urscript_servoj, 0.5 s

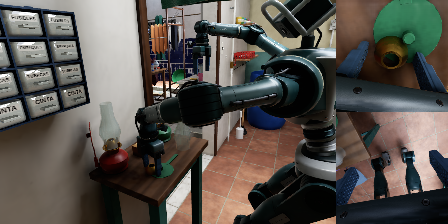R joints 123 18 -101 77 -60 97 -122, 477 -65 317, 0 0 -100, 0 -100 0, 110. L joints 102 72 -121 99 91 -70 -78, 423 416 18, 0 0 -100, -97 23 0, 70. Torso joints 363. Base. Camera -46 884 459, 60 -74 -32, -79 -61 -5
servoj([2.1445, 0.3166, -1.7615, 1.3453, -1.0417, 1.6924, -2.1329]) # right
rq_move(0) # right
servoj([1.7756, 1.2590, -2.1178, 1.7215, 1.5846, -1.2158, -1.3582]) # left
rq_move(93) # left
set_torso([0.363])
set_base([0.000, 0.000, 0.0000])

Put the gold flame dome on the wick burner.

rq_move(168) # left
set_base([0.000, 0.000, -0.0001])
